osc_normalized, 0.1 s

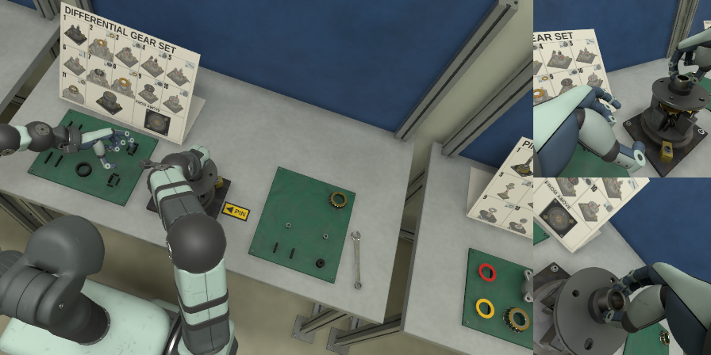R 490 -11 1044, 0 0 -100, 100 -9 0, 27, tips 11 17 104, 20 57 106, 4 56 105, -8 37 47. L 455 166 1044, -13 -73 -67, -98 18 0, 39, tips 12 -4 97, 13 -75 98, 6 -36 62, -8 -34 55. Base. Camera 33 -221 2039, 45 2 -89, 31 -94 13

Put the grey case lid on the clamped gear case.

[-0.006, 0.029, 0.003, 0.003, -0.013, -0.029, 0.70, 0.000, 0.000, 0.000, 0.000, 0.000, 0.000, 0.000, 0.000, 0.000, 0.000, 0.000, 0.000, 0.000, 0.000, 0.000, 0.000, 0.000, 0.000, 0.03, 0.000, 0.000, 0.000, 0.000, 0.000, 0.000, 0.000, 0.000, 0.000, 0.000, 0.000, 0.000, 0.000, 0.000, 0.000]
